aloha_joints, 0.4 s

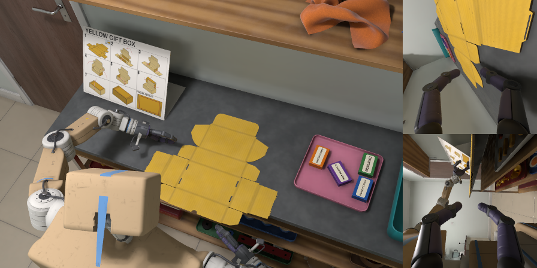R joints 36 51 -118 101 49 27 -140, 266 -112 2, 42 91 0, 0 0 -100, 30, tips 0 -23 146, 0 23 147. L joints 68 39 -81 54 -40 47 20, 525 192 45, 19 -89 -41, 19 45 -88, 38, tips 0 28 146, 0 -27 146. Torso joints 412. Base. Camera -177 -414 1397, 47 31 -83, 40 -91 -11
[1.180, 0.686, -1.409, 0.947, -0.692, 0.827, 0.346, 0.30, 0.000, 0.028, 0.146, 0.000, -0.027, 0.146, 0.622, 0.896, -2.067, 1.769, 0.849, 0.479, -2.440, 0.24, 0.000, -0.023, 0.146, 0.000, 0.023, 0.147, 0.412, 0.000, 0.000, 0.000]

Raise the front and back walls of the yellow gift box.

[1.181, 0.688, -1.409, 0.948, -0.693, 0.827, 0.345, 0.30, 0.000, 0.028, 0.146, 0.000, -0.027, 0.146, 0.648, 0.841, -2.030, 1.742, 0.820, 0.426, -2.411, 0.12, 0.000, -0.015, 0.146, 0.000, 0.014, 0.147, 0.412, 0.000, 0.000, 0.000]
